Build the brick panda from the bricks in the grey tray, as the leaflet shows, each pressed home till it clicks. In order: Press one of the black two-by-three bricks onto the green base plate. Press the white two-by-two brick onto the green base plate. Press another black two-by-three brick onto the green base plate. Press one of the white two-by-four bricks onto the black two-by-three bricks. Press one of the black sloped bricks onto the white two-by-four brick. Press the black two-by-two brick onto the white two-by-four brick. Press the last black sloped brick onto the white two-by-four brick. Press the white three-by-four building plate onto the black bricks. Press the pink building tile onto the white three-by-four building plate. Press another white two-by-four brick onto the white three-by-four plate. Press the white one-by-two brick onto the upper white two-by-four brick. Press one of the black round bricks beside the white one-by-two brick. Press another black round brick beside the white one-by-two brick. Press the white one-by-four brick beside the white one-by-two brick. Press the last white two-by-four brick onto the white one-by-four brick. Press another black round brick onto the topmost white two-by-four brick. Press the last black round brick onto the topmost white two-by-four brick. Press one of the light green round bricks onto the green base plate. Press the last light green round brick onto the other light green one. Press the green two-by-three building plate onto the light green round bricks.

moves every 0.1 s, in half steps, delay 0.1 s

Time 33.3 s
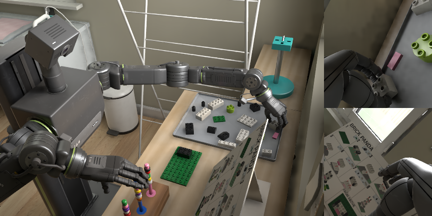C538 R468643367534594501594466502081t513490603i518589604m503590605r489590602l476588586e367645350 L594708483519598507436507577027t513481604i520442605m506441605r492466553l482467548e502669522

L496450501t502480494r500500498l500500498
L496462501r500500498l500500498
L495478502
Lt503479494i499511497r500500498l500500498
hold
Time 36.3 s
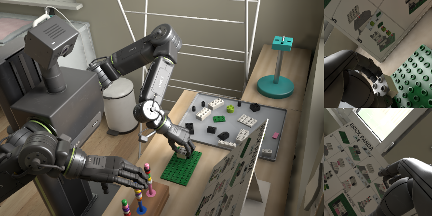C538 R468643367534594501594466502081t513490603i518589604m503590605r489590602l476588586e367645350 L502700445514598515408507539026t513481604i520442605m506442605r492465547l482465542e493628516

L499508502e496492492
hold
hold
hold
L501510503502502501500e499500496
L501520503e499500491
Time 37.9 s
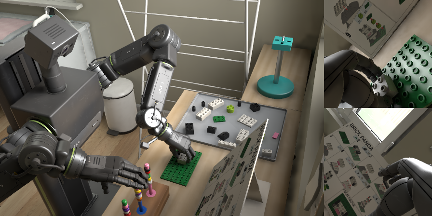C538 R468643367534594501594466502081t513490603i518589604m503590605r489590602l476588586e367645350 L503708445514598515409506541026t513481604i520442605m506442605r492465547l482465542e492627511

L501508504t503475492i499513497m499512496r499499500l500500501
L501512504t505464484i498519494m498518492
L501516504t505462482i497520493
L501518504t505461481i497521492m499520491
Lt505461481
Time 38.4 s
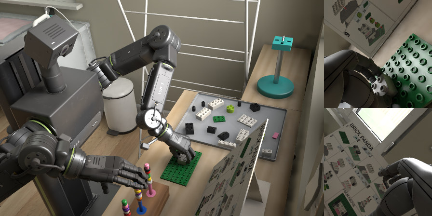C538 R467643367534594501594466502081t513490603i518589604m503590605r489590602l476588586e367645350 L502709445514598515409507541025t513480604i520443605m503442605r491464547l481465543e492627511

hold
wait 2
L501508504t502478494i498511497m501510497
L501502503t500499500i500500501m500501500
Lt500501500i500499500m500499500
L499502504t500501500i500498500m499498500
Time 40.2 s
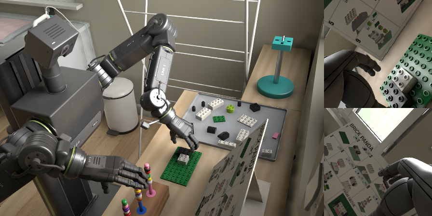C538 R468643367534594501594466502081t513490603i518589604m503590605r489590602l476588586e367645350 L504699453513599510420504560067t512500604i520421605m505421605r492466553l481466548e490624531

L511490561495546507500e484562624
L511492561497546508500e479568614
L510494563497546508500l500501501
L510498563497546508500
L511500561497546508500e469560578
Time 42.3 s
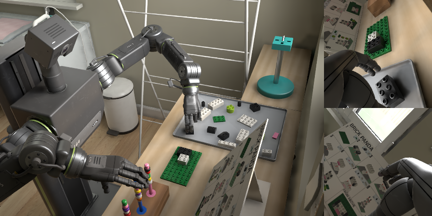C538 R468643367534594501594466502081t513490603i518589604m503590605r489590602l476588586e367645350 L510704487500600500501500600067t512500604i520421605m506421605r492466555l482467550e478653574

L502526501t500493500i500506500m500505500
L500522500t500493500i500506500m500505500
L498514499t500494500i500506500m500505500
Lt500495500i500506500m500505500
Lt500495500i500505500m500505500
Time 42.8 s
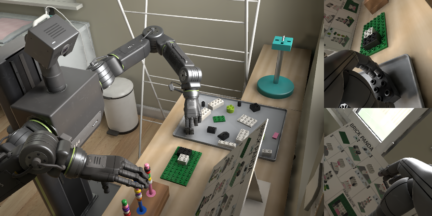C538 R468643367534594501594466502081t513490603i518589604m503590605r489590602l476588586e367645350 L511709486500600500502500600048t513490604i520431605m505429605r492466555l482467550e479654574

Lt500501500i500500501m500505500
Lm500505500
L499498502t500496500i500503500m500501500
L499486502t501486499i499507499m500504499r500500499l501500499
L499472502t501477497i499510498m500507498r500500497l501500498
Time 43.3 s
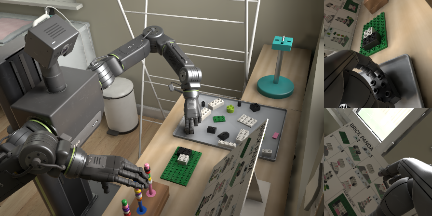C538 R468643367534594501594466502081t513490603i518589604m503590605r489590602l476588586e367645350 L511709486500600500502500600045t513490604i520432606m505432605r492466555l482467550e479654574

L497456501t501477496i499510498m500509498
L497452501i499512498m499511497l501500498
L497462501r500500498l501500498
Lr500500498
Lr500500498l500500498
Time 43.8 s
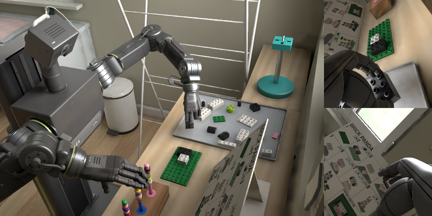C538 R468643367534594501594466502081t513490603i518589604m503590605r489590602l476588586e367645350 L511701486500600500502500600042t512488604i520433605m505433605r492466552l483467547e478653574

hold
Lt502478495m500510498r500500498l500500498
L498498499
L496488492500494500500e501486496
L495478483500488500500
L488470466500476500500r500499499l500499499
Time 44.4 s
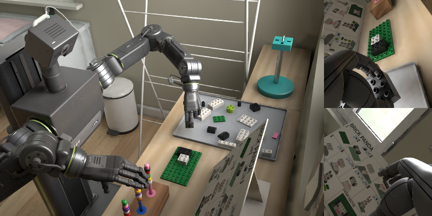C538 R468643367534594501594466502081t513490603i518589604m503590605r489590602l476588586e367645350 L511700486500600500501500600042t512488604i520433605m505433605r492467549l482467544e478652574

L484470450501464498500
L481476438501456498500
L479480433501452498500
L479484431500452500500r500499499l500499499e527448448
L478488431498452499500e526442437
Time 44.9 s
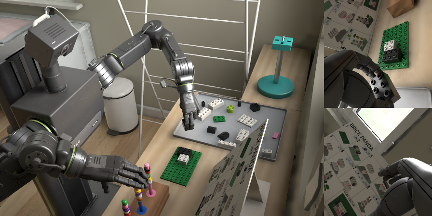C538 R468643367534594501594466502081t513490603i518589604m503590605r489590602l476588586e367645350 L508695478500600501480499598042t512488604i520433605m505433605r492466548l482466543e481645569

L478492431498452499500
L478494431498452499500
L478496431500452500500r499499499
L478498429499452502500
L478500429499452502500
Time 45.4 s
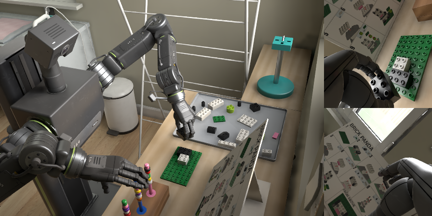C538 R468643367534594501594466502081t513490603i518589604m503590605r489590602l476588586e367645350 L504693463500600502447499585042t512488604i520433605m505433605r492465547l482465542e487633554

L478502431500452500500
L478506431500452500500e513464384
L479510433500452500500
L480520436498454499500
L481528445498458499500
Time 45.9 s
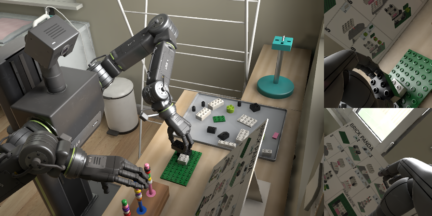C538 R468643367534594501594466502081t513490603i518589604m503590605r489590602l476588586e367645350 L499694446498600502419497559042t512488604i520433605m505433605r491464547l482465542e491625530

L487532464498472499500
L493532483
L499526497
L499518502
hold
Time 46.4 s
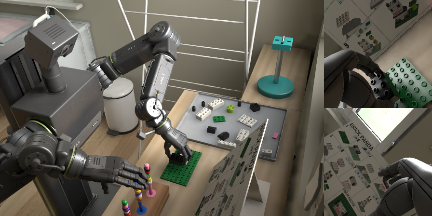C538 R468643367534594501594466502081t513490603i518589604m503590605r489590602l476588586e367645350 L497701438498600502409498542042t512488604i520433605m505433605r491464547l482465542e492626516

hold
hold
hold
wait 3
L501498504
hold
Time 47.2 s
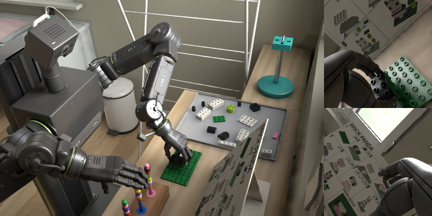C538 R468643367534594501594466502081t513490603i518589604m503590605r489590602l476588586e367645350 L497702438498600501409498542042t512488604i520433605m505433605r491464547l482465542e493627516

hold
L499500502
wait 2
L499510504
L497520503501500498500
L499526504e503506486
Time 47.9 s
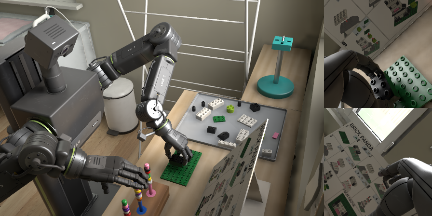C538 R468643367534594501594466502081t513490603i518589604m503590605r489590602l476588586e367645350 L497702438498600501409498542042t512488604i520433605m505433605r491464547l482465542e493627516

L501522504e502506488
L501516504
L499510504
L499508504
L499506502
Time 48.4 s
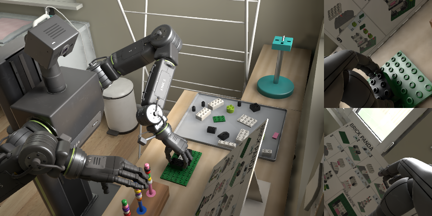C538 R468643367534594501594466502081t513490603i518589604m503590605r489590602l476588586e367645350 L497707439499600502409498542042t512488604i520433605m505433605r491464547l482465542e493629514

L499506502
L499506502
L499506502
L499506502
hold
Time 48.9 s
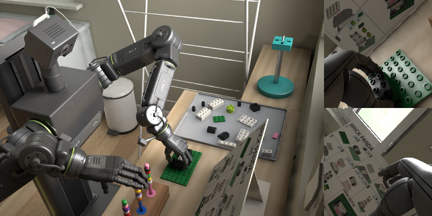C538 R468643367534594501594466502081t513490603i518589604m503590605r489590602l476588586e367645350 L497708439499600502409499542042t512488604i520433605m505433605r491464547l482465542e494629514

hold
L499506502t503468490i499517497m500516495r500500501l500500501
L499508502t504460485i498521496m500520494
L499514502i498522496
L499518502t504459484i498523495m499521494r500499499
L499520504
L499520504
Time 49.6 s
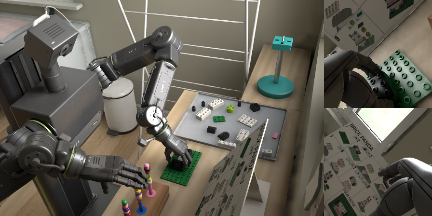C538 R467643367534594501594466502081t513490603i518589604m503590605r489590602l476588586e367645350 L497708439499600502409499542041t512487604i520433605m506433605r491464548l481465543e494630514

hold
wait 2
L499510502t502478495i499512498m500511498
L499502502t500499500i500500501m500501500
Lt500501500i500499500m500499500
L499502504t500501500i500498500m500498500
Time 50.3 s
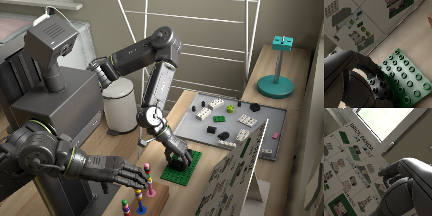C538 R468643367534594501594466502081t513490603i518589604m503590605r489590602l476588586e367645350 L497709439500600502409499542043t512488604i520433605m505433605r491463547l481465543e494630514

Lt500501500i500498500m500498500
L499496504t500501500i500497500m500497500
L499484504t501508500i500491500m500492500r500501503l500500501
L503470503t501506500i500491499l501502503
L523452514t501504500i500496499m500496500r500502505l501502504
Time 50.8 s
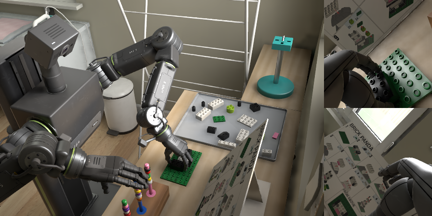C538 R468643367534594501594466502081t513490603i518589604m503590605r489590602l476588586e367645350 L497708439499600502409498542051t512492604i520428606m505428605r491464547l481465543e494630514

L548444527i500502500m500501500r500501502l500501502e490478552
L580450543500502500500r500502503l500500501e492488571
L602462555498504499500t500499500r500502503l500500501e496502579
L614476561
L618482562499504497500r500500502l501500501
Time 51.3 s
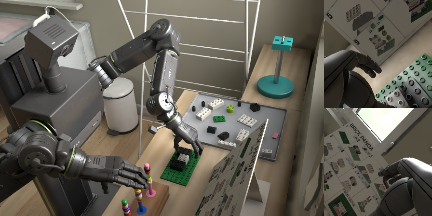C538 R468643367534594501594466502081t513490603i518589604m503590605r489590602l476588586e367645350 L508699444499600502410498543058t513496604i520426605m505426605r492467553l482467547e492627525

L620490563499504497500l501500501
L620494563499504497500r500499501l500500501
L620498563498504499500l500500501e503528541
L618502562498504499500l500500502e504530531
L616508562499504497500e510546525
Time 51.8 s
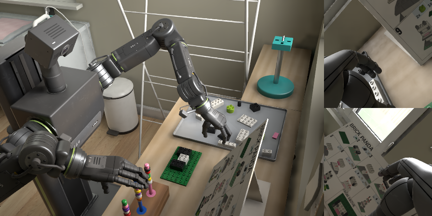C538 R468643367534594501594466502081t513490603i518589604m503590605r489590602l476588586e367645350 L534696457499600501411499546057t513495604i520426606m505426605r492467555l482467549e493633539

L611514560499504497500e513550517
L596524553e514548507
L575530541
L546532525
L519528511
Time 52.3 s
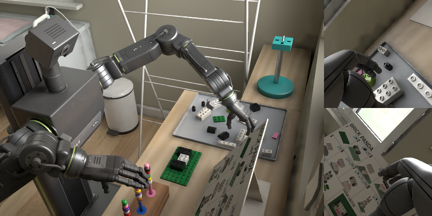C538 R468643367534594501594466502081t513490603i518589604m503590605r489590602l476588586e367645350 L555699468499600500412499548057t513495604i520426606m505426605r492466555l482467550e495642542

L505518504
hold
L497502501
hold
L498500499500502500500
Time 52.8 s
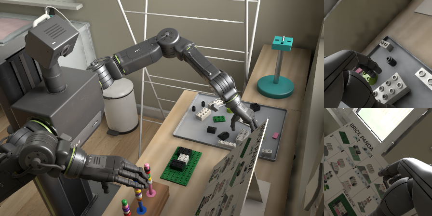C538 R468643367534594501594466502081t513490603i518589604m503590605r489590602l476588586e367645350 L559704470500600500412500548057t513495604i520426606m505426605r492466555l482467550e496644542

hold
hold
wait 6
L497510501t500494501i500504500m500505501
L499520504
L499526504t500494500i500504500m500505500
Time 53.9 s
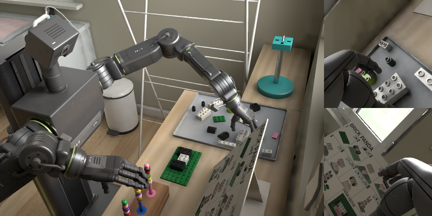C538 R468643367534594501594466502081t513490603i518589604m503590605r489590602l476588586e367645350 L559704470500600500413500549055t513494604i520427606m505427605r492466555l482467550e496645542

L499522504t500496500i500504500m500505500
L499514502t500497500i500505500m500506500
Lt500496500i500505500m500505500
Li500505500m500505500
Lt500496500i500505500m500506500
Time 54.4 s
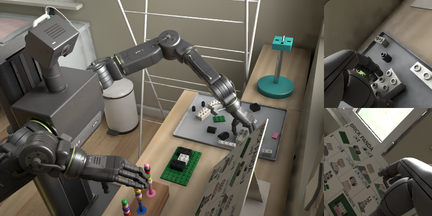C538 R468643367534594501594466502081t513490603i518589604m503590605r489590602l476588586e367645350 L559709470500600500413500549040t513487605i520434606m505435606r492466555l482467550e497646542

Lt500496500i500505500
Lt500496500i500506500m500506500
Lt500495500i500506500m500506500
L497496501t500500499i500506500m500501500
L497486501t500494499i500502499m500503499
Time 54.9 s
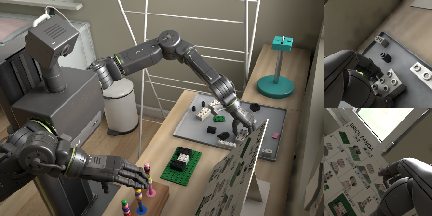C538 R468643367534594501594466502081t513490603i518589604m503590605r489590602l476588586e367645350 L559709470500600500413500549029t513483605i520441606m505442606r492466555l482467550e497647542

L497472501t501485497i499505498m500506497r500500498l500500498
L499456502t502477494i499508497m500509496l501500498
L499450502t502477494i499510498m500510496r500500497
L499462502i499511497m499511496l501499498
L497480501r500500498
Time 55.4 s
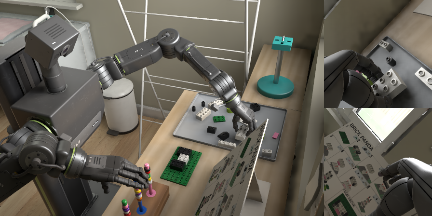C538 R468643367534594501594466502081t513490603i518589604m503590605r489590602l476588586e367645350 L559703470500600500413500549027t513481604i520442605m506443605r492466553l482467548e496645542

Lr500500498l500500498
Lr500500498l500500498
hold
L497496501r500500498l500500498
L492488499
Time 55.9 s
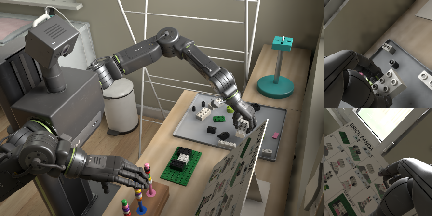C538 R468643367534594501594466502081t513490603i518589604m503590605r489590602l476588586e367645350 L559700470500600500413500549026t513482605i520443605m505443605r492466550l482466545e496644543

L481478493e496484499
L455470482500498500500r500499498l500499499e491472501
L428466469
L403470458500496500500
L386474452
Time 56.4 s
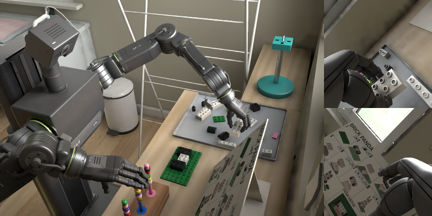C538 R468643367534594501594466502081t513490603i518589604m503590605r489590602l476588586e367645350 L551696467500600500412500548026t513482605i520443605m505443605r492466548l482466544e494640543

L378482449
L374488448499498502500r500499499l500499499e493466478
L375494446e495464466
L375500446499496502500
L379506447
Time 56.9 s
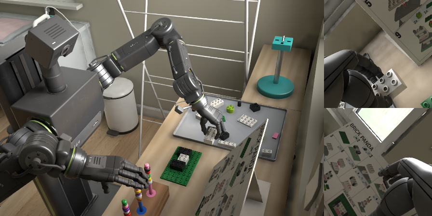C538 R468643367534594501594466502081t513490603i518589604m503590605r489590602l476588586e367645350 L526692455500600500411500546026t513482605i520443605m505443605r492465547l481465543e492633541

L384514451
L400522459499498502500
L420530468
L452532481
L475532491e505504474
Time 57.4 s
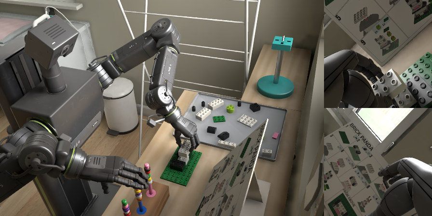C538 R468643367534594501594466502081t513490603i518589604m503590605r489590602l476588586e367645350 L506696446500600500411500545026t513482605i520443605m505443605r492465547l481465543e493629530

L492526499500500500500e505504487
L497516501
L499508502
hold
hold
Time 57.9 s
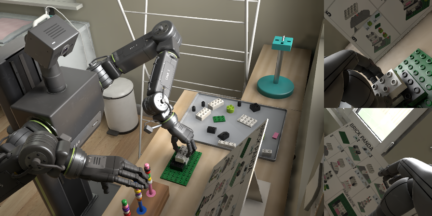C538 R468643367534594501594466502081t513490603i518589604m503590605r489590602l476588586e367645350 L503701445500600500410500545026t513482605i520443605m505443605r492465547l481465543e494630526

hold
L499500502
L501502503
L501504503
L499506502
L499506502
L499506502
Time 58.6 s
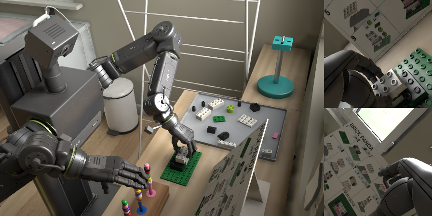C538 R468643367534594501594466502081t513490603i518589604m503590605r489590602l476588586e367645350 L503702445500600500410500545026t513482605i520443605m505443605r492465547l481465543e494630526

L499506502
L499508504
hold
hold
hold
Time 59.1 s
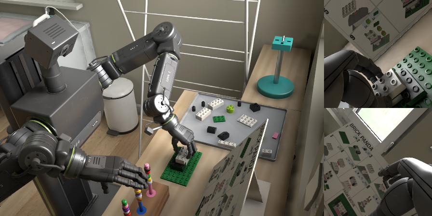C538 R468643367534594501594466502081t513490603i518589604m503590605r489590602l476588586e367645350 L503703445500600500410500545026t513482605i520443605m505443605r492465547l481465543e495631526

L499500502
L497494501
L497494503499500497500
L497496503
L499500504
L499504504
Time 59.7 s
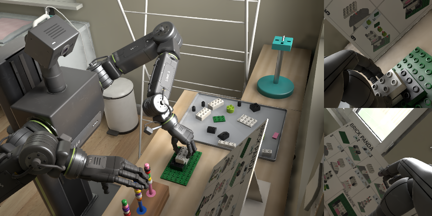C538 R468643367534594501594466502081t513490603i518589604m503590605r489590602l476588586e367645350 L503702445501600499410501545026t513482605i520443605m505443605r492465547l481465543e494631526

L499506502
L499508502
L499508502
hold
hold
L499508502t503473491i498512497m500512496r499499500
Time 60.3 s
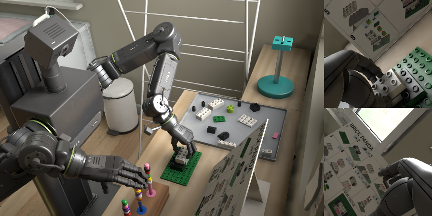C538 R467643367534594501594466502081t513490603i518589604m503590605r489590602l476588586e367645350 L503703445501600499410502545026t513482605i520443605m505443605r492465547l481465543e495631526

L499510502t504462483i498518494m500518493
L499514502t505460481i498520493m500519492
L499520502i498521492m499520491
L499522502t505460481
L500524500
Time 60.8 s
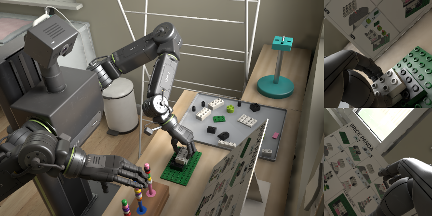C538 R467643367534594501594466502081t513490603i518589604m503590605r489590602l476588586e367645350 L503704445501600499410502544025t513481604i521443605m507443605r491464547l481465543e495632526

L499522502
hold
hold
L497510501t503468488i497515495m498515494
L497502501t501489498i499505499m499505499
L497500501t500501500i500499500m500499500
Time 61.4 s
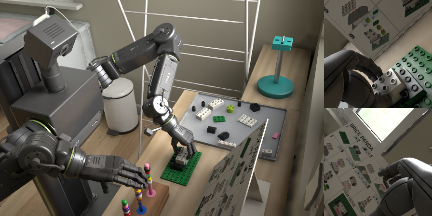C538 R467643367534594501594466502081t513490603i518589604m503590605r489590602l476588586e367645350 L503704445501600499410502544025t513481604i520443605m506443605r491464547l481465543e495632526

Lt500501500i501499500
L497502501t500501500i501498500m501498500
L497498501t500501500i500498500m501498500
L499484502t500505500i500494500m500495500r500501501l500501501
L502468505t500507499i499492500m499492500l501502502e490480511
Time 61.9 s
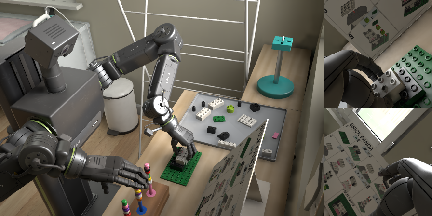C538 R468643367534594501594466502081t513490603i518589604m503590605r489590602l476588586e367645350 L503704445501600499410501545032t513484605i521440605m507440605r491464547l481465543e495632526

L517452525t500504500i499494500m499494500r500502505l501503504e485476537
L534444548499498497500t500501500m499497500r500501504l500501504e480480563
L555454574497496497500m499499500l500500503e481498591
L571472595497494497500t500499500r500500502l500500501e478516605
L580490606499494496500l501500501e477528608
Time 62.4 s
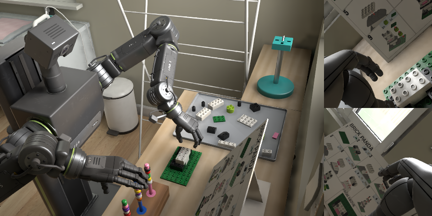C538 R468643367534594501594466502081t513490603i518589604m503590605r489590602l476588586e367645350 L509695453502600498410503543043t513489604i520433605m506434605r491466551l481467547e492629535

L583502609499494496500t500499500r500500502l501500501e475538603
L580514606499494496500l501500501e478558598
L575524600499494496500r500500502l500500501e480566588
L565534586499494496500l500500501
L550540568r500500502l500500502
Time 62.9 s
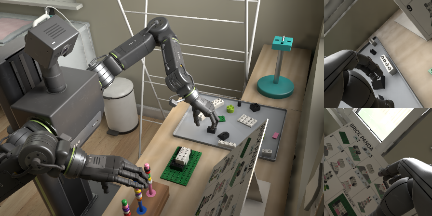C538 R468643367534594501594466502081t513490603i518589604m503590605r489590602l476588586e367645350 L525696473504600497408505540042t513488604i520433605m505433605r491466554l482467548e487638557

L528540541
L512534519
L502522505501500498500
hold
hold
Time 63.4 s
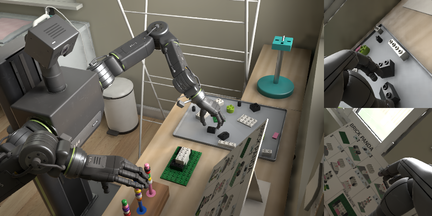C538 R468643367534594501594466502081t513490603i518589604m503590605r489590602l476588586e367645350 L532704482506600497408507538042t513488604i520433605m505433605r491466555l482467550e485645564

hold
L499510502500498500500
L501522504
L501528504
L499526504
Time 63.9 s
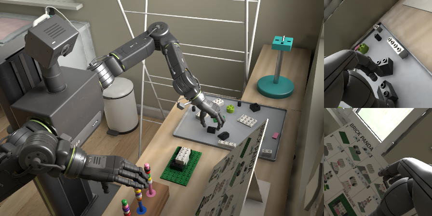C538 R468643367534594501594466502081t513490603i518589604m503590605r489590602l476588586e367645350 L532706482506600497408507538042t513488604i520433605m505433605r491466556l482467550e486646563

L497516501
hold
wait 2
L499500502t500497500i500503500m500503500
Lt500495500i500505500m500505500
hold
